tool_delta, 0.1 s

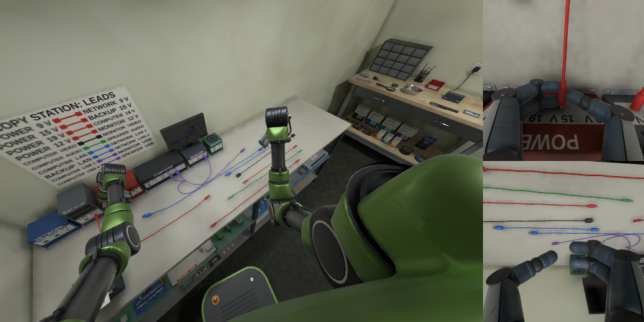R 125 555 581, -22 96 20, -68 0 -73, 16, tips 0 -17 130, 12 16 131, -12 16 131. L -610 779 358, -4 100 -1, -79 -3 -61, 6, tips 0 11 129, 12 -12 131, -12 -12 130. Base. Head -24 50. Camera 1661, 0 77 64, 100 0 0

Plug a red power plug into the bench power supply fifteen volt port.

R499500500500500500499t500500500i500500500m500501500 L496500500500500500494t500491495i500508495m500506497 B500500500
